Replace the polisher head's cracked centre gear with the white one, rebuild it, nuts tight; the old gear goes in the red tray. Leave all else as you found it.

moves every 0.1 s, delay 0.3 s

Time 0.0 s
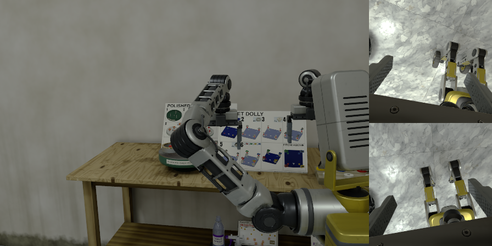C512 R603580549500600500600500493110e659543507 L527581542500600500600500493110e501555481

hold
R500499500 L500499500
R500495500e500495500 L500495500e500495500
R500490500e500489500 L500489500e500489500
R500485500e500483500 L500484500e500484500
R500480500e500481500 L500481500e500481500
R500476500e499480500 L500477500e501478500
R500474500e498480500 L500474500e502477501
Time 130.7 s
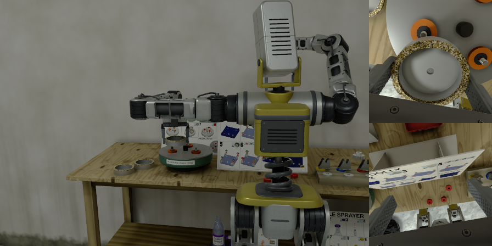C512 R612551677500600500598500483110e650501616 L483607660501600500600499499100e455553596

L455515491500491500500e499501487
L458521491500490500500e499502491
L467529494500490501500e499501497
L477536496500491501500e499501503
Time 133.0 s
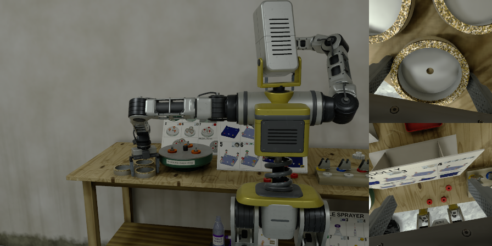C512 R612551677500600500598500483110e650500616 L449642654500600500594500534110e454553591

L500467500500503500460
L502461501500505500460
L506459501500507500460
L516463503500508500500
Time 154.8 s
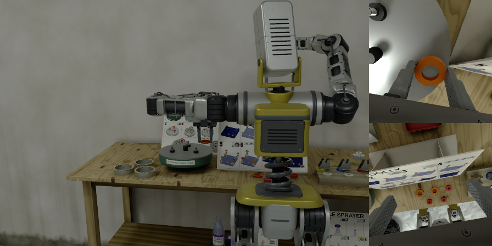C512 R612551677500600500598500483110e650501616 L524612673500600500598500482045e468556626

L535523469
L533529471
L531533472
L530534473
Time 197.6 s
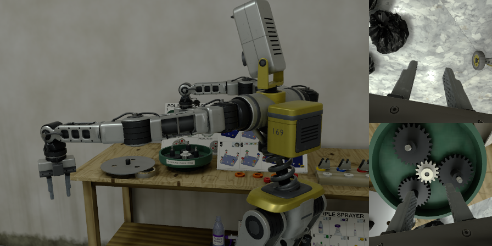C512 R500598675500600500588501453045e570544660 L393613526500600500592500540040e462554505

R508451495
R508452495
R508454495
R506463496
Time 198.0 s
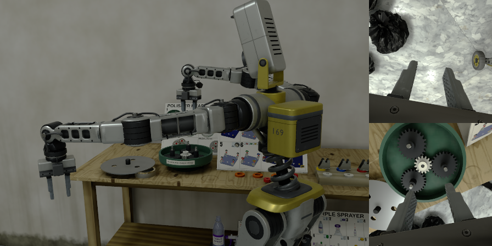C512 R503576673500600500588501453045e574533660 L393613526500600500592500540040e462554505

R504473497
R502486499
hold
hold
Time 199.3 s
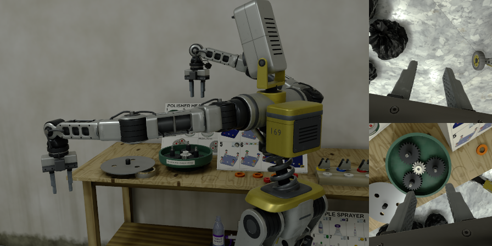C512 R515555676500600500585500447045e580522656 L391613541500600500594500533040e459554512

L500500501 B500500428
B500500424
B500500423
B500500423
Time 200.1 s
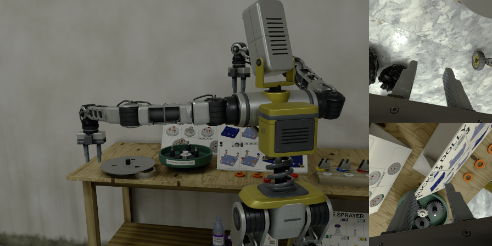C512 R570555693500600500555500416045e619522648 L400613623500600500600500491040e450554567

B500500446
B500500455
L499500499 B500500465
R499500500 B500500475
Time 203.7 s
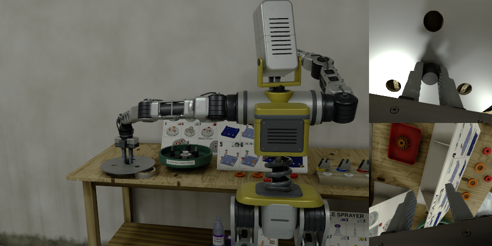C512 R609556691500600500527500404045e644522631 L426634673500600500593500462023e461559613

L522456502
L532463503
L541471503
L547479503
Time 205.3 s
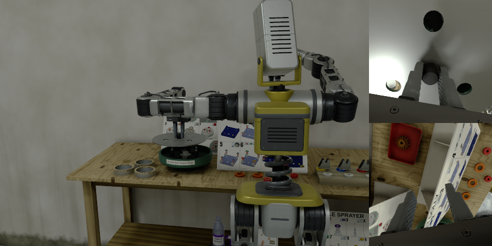C512 R609555691500600500527500404045e645522631 L492606677500600500593500462023e460553612

L501511499
L500504500
hold
hold
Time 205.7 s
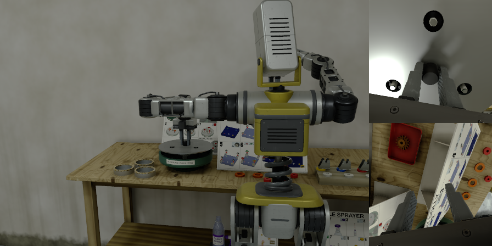C512 R609555691500600500527500404045e644522631 L497615677500600500593500462023e461555615

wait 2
L500499499500501500500
L500500499
L500502499
L500502500
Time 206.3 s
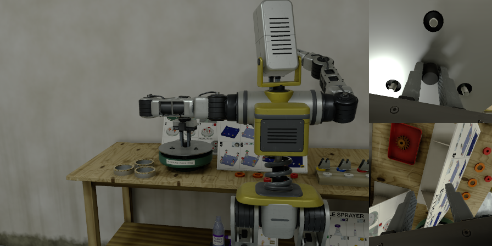C512 R609556691500600500527500404045e645522631 L497616677500600500592500462023e461555615

L500503500
L500502500
L501502500
L501502500
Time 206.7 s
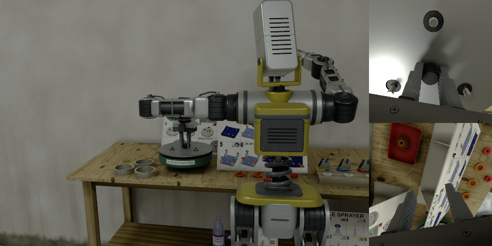C512 R609556691500600500527500404045e645522631 L497618677500600500592500461023e461556615

L500503500
L500502500
hold
L500499499
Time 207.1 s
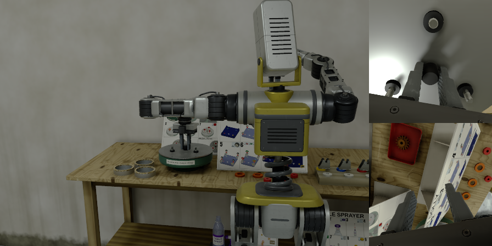C512 R609556691500600500527500404045e645522631 L497620677500600500592500461023e462556615

hold
hold
L500498500
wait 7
L500500500500500500517
hold
hold
hold
hold
hold
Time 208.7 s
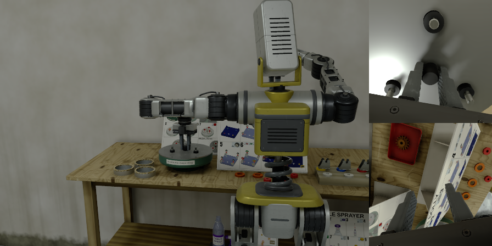C512 R609555691500600500527500404045e645522631 L497620677500600500592500461023e462556615

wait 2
L500494499
L501486498
L505479497
L510476494500499500520
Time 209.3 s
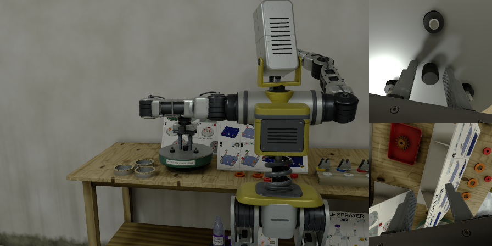C512 R609556691500600500527500404045e645522631 L497620677500600500592500461040e462556615

L520479488
L529486483500498500500
L537493479
L542498476499498500500
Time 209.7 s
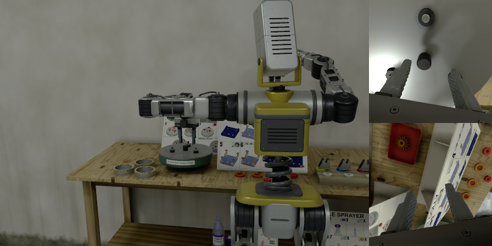C512 R609556691500600500527500404045e645522631 L501611675500600500593500462060e461555615

L543502475499498500500
L542506476
L541512476500498499500e512503519
L540517477
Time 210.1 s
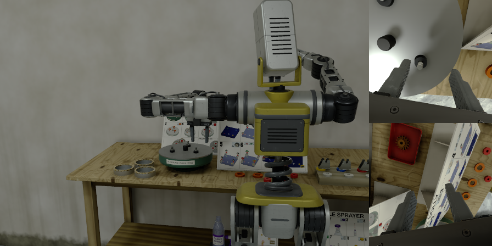C512 R609555691500600500527500404045e645522631 L515608667500600500593500464060e462555617

L538521478500498500500
L537525478500498500500
L536527478500498499500
L535527479500498499500
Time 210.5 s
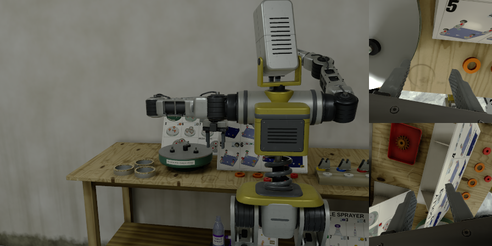C512 R609555691500600500527500404045e645522631 L535614655500600500594500467060e468557625

L533528481
L529528483499499500500
L521524488500498500500e520516512
L512519492e512511506
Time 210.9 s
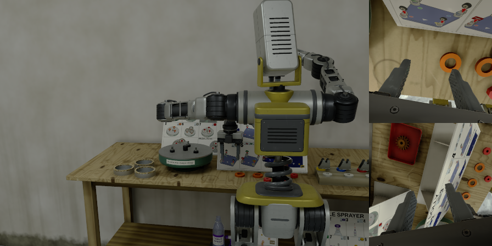C512 R609555691500600500527500404045e645522631 L551626645500600500595500470060e477565636

L505510497e505505502
L501503499
hold
hold
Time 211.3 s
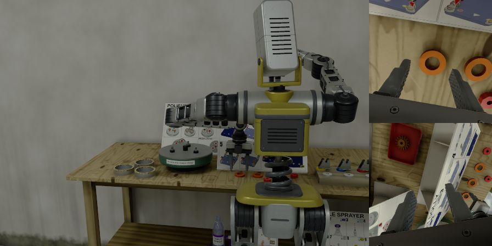C512 R609556691500600500527500404045e645522631 L558635641499600500596501472060e487572641

L500503500
L501507500
L501511501
L501512501
L501511500
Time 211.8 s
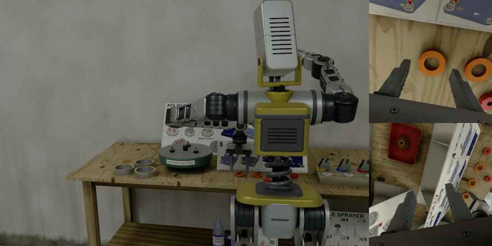C512 R609555691500600500527500404045e645522631 L558637640500600500596500472060e487573641

L501508500
L500504500
hold
hold
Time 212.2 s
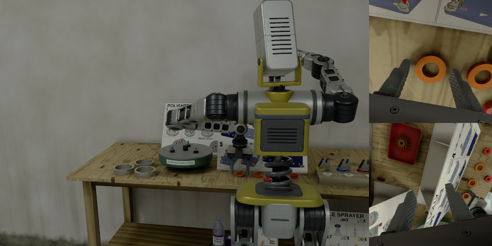C512 R609555691500600500527500404045e645522631 L559641641500600500596500472060e488575641

hold
L500500500500500500481
hold
hold
hold
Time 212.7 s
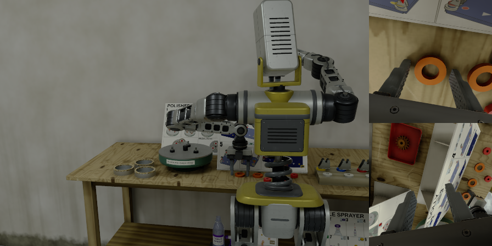C512 R609555691500600500527500404045e645522631 L559642641500600500596500472060e488576641

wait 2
L499495501
L497488503
L492479508500499500500
L485473513
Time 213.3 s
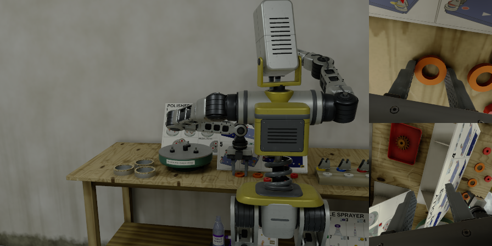C512 R609555691500600500527500404045e645522631 L559642641500600500596500472045e488576641

L477470520499499500500
L472468525499498500500
L470467527500498500500
L469469528500498500500
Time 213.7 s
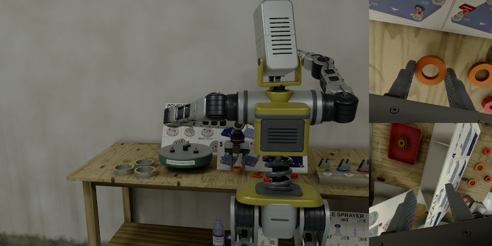C512 R609555691500600500527500404045e645522631 L555634644500600500596500472045e484571640

L467473530500498500500
L465478531500498501500
L464484533500498501500
L462488534500498500500e492491490
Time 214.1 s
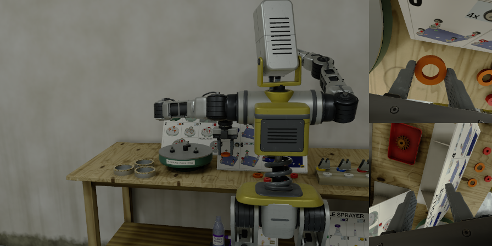C512 R609555691500600500527500404045e645522631 L543620656500600500597499475045e474562633

L461489534501498500500e493492491
L461489534501498501500e496495495
L462489535501498501500e500496501
L463490534500498500500e502497503
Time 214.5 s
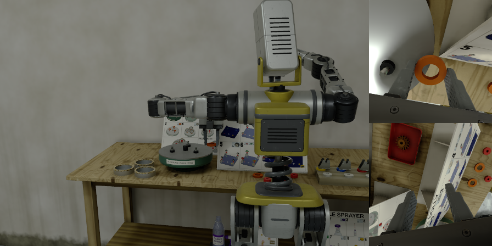C512 R609555691500600500527500404045e645522631 L527612670500600499598499478045e469557627

L466496530500498500500e502498503
L471505525501498501500
L481516517
L491525509
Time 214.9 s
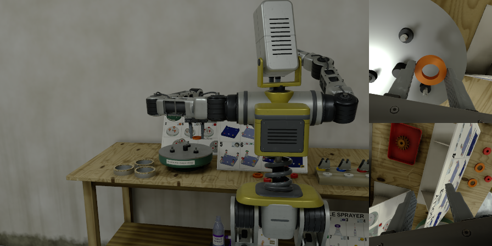C512 R609556691500600500527500404045e644522631 L510607685501600499598499481045e468555627

L497523503
L500514501500500500500
L500506500
L500502500
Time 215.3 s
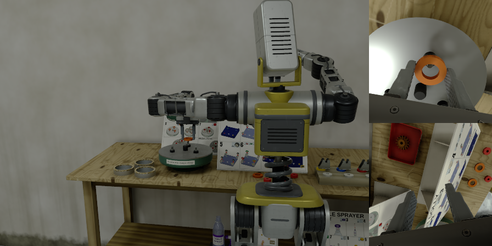C512 R609555691500600500527500404045e644522631 L501613693500600500598500483045e470557628

hold
hold
hold
L500501500
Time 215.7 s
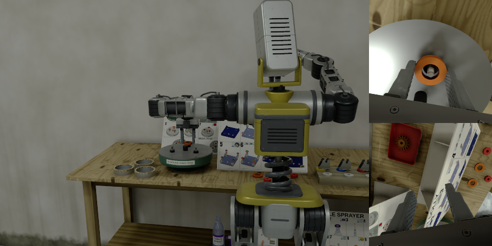C512 R609555691500600500527500404045e644522631 L501617694500600500598500483045e470558628

L500502499
L500503499
L500504500
L500505500
L500505500
L500505500
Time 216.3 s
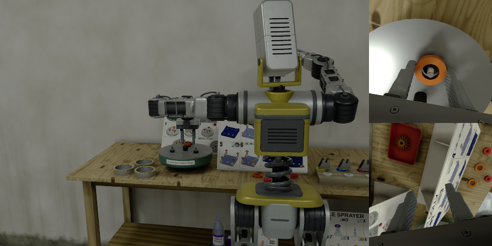C512 R609555691500600500527500404045e644522631 L501618693500600500598500483045e470558628

L500504500
L500503500
hold
hold
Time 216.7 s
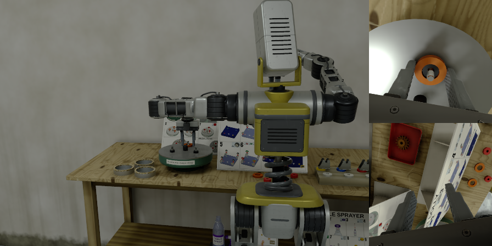C512 R609555691500600500527500404045e644522631 L501620693500600500598500483045e470559628

L500501500500500500515
hold
hold
hold
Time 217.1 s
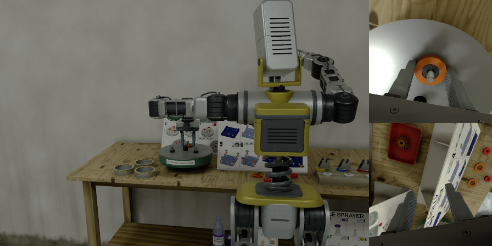C512 R609555691500600500527500404045e644522631 L501621693500600500598500483046e470559629

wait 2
L500491500
L502482499
L509475494
L517474488
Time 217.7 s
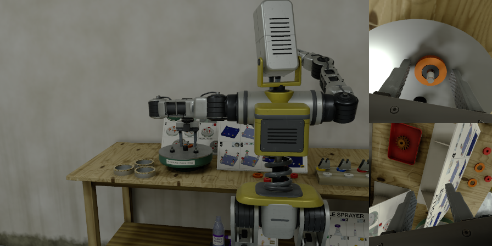C512 R609555691500600500527500404045e644522631 L501621693500600500598500483060e470559628

L527480481
L536489474
L541496470
L543500469e503497505
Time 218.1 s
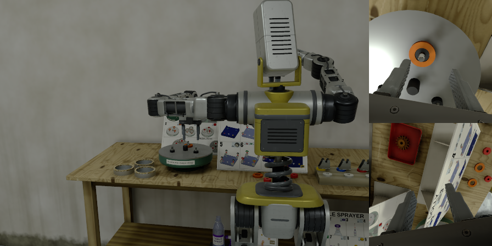C512 R609555691500600500527500404045e644522631 L505611691500600500598500483060e469557628

L544504469
L543508470
L542514470
L541517471
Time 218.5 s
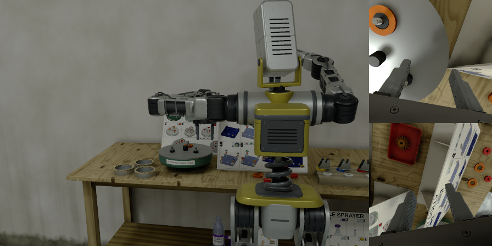C512 R609556691500600500527500404045e644522631 L524609676499600501598501483060e469556628

L541519471
L541520471
L541520471
L541519471
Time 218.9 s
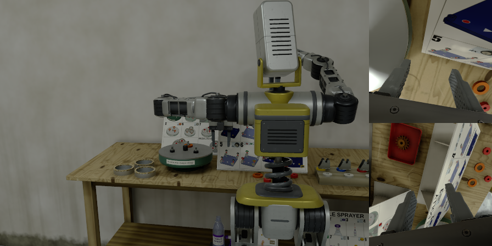C512 R609555691500600500527500404045e644522631 L540614665499600500598501483060e475559634

L541519471
L540520471
L538521472e538517515
L534521475
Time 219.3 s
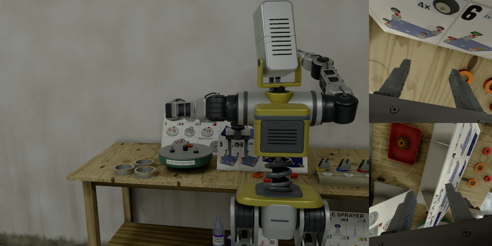C512 R609555691500600500527500404045e644522631 L560624650499600500598501483060e487565644

L525520483
L515517489
L507509495
hold
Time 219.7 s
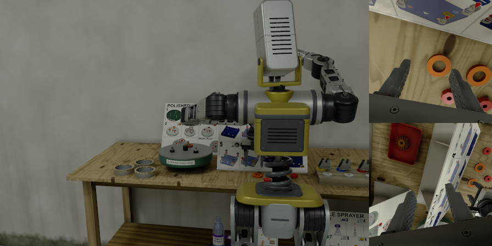C512 R609555691500600500527500404045e644522631 L576633638499600500598501483060e504573650

L500500500
hold
L500501500
L500503500
L500506500
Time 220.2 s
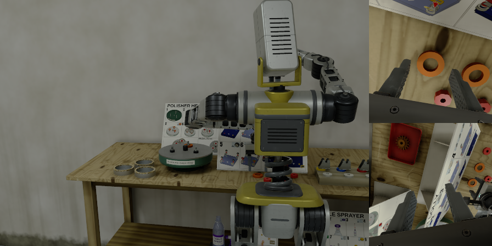C512 R609555691500600500527500404045e645522631 L579636637500600500599500483060e508577651

L500510500
L500513500
L500511500
L500508500
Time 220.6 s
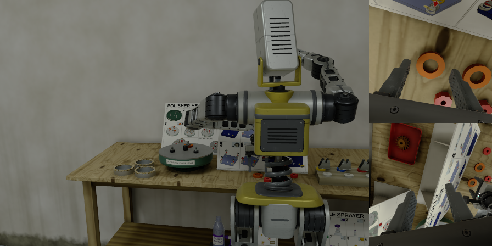C512 R609555691500600500527500404045e645522631 L579638637500600500598500483060e508577650

L500504500
hold
L500500500
hold
